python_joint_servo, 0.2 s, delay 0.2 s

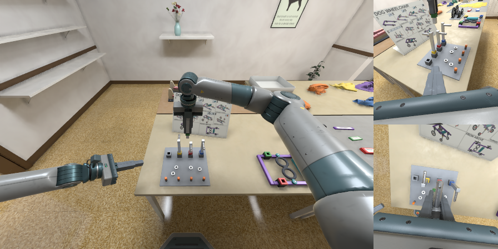R joints 84 16 -81 95 -95 97 78, 595 -4 239, 0 1 -100, 0 -100 -1, 15. L joints 61 80 -102 130 -149 4 -153, 465 234 141, 48 -72 -50, -83 -55 0, 0. Torso joints 805. Base. Head 0 43. Camera 139 2 710, 73 0 -68, 0 -100 0
right.servo_j([1.472, 0.282, -1.416, 1.654, -1.656, 1.697, 1.361])
right.gripper.move(0.015)
left.servo_j([1.068, 1.393, -1.782, 2.272, -2.600, 0.078, -2.662])
left.gripper.move(0.000)
torso.move(0.805)
base.move(0.000, 0.000, 0.000)
head.move(-0.002, 0.747)

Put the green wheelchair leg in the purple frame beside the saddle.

right.servo_j([1.454, 0.579, -1.393, 1.808, -1.634, 1.704, 1.218])
right.gripper.move(0.000)
left.servo_j([1.068, 1.394, -1.783, 2.271, -2.600, 0.076, -2.662])
